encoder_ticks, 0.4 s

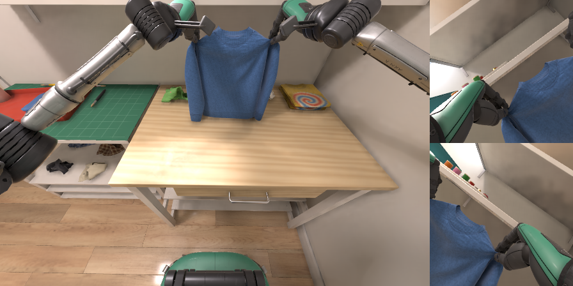R joints 90 53 -64 98 -144 39 -133, 712 -182 333, 68 16 -71, 69 17 70, 0, tips 15 37 125, 20 50 126, 5 50 126, -12 47 122, -28 49 109. L joints 84 32 -57 96 18 -55 52, 713 63 333, 69 -14 -71, -69 13 -71, 0, tips 15 -40 124, 22 -51 126, 5 -50 125, -12 -47 122, -28 -49 109. Torso joints 190. Base. Head 0 38. Camera 169 0 453, 66 0 -76, 0 -100 0
3076,2650,1319,3165,406,2495,538,0,15,37,125,20,50,126,5,50,126,-12,47,122,-28,49,109,3009,2412,1404,3137,2252,1421,2642,0,15,-40,124,22,-51,126,5,-50,125,-12,-47,122,-28,-49,109,190,0,0,2048,2049,2480

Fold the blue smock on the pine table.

3039,2713,1320,3274,397,2540,578,0,19,70,109,19,32,118,5,41,121,-12,48,122,-28,50,109,2966,2456,1406,3241,2268,1357,2656,0,19,-72,109,19,-32,117,4,-42,120,-12,-48,122,-28,-49,109,190,0,0,2048,2048,2480
